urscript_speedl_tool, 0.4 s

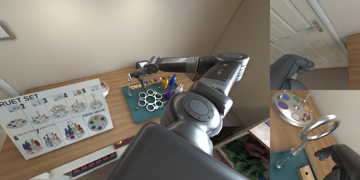R 21 509 533, 2 100 5, -85 -1 53, 96, tips 15 -12 123, 24 106 124, 6 106 126, -10 40 66, -21 39 60. L -578 142 78, 0 100 0, 81 0 -59, 96, tips 15 12 123, 21 -106 124, 4 -106 125, -13 -107 122, -28 -104 102. Base. Head -54 46. Camera 600, 2 73 68, 100 -2 0

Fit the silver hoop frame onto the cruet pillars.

speedl(in_tool([0.028, -0.219, 0.010, 0.00, -0.02, 0.07]), a=5) # right
rq_move(0) # right
set_thumb([0.000, 0.000, 0.000]) # right
set_index([0.000, 0.000, 0.000]) # right
set_middle([0.000, 0.000, 0.000]) # right
set_ring([0.000, 0.000, 0.000]) # right
set_little([0.000, 0.000, 0.000]) # right
speedl(in_tool([0.000, 0.002, -0.001, 0.00, 0.00, 0.00]), a=5) # left
rq_move(0) # left
set_thumb([0.000, 0.000, 0.000]) # left
set_index([0.000, 0.000, 0.000]) # left
set_middle([0.000, 0.000, 0.000]) # left
set_ring([0.000, 0.000, 0.000]) # left
set_little([0.000, 0.000, 0.000]) # left
set_base([0.000, 0.000, 0.000])
set_head([0.00, 0.00])
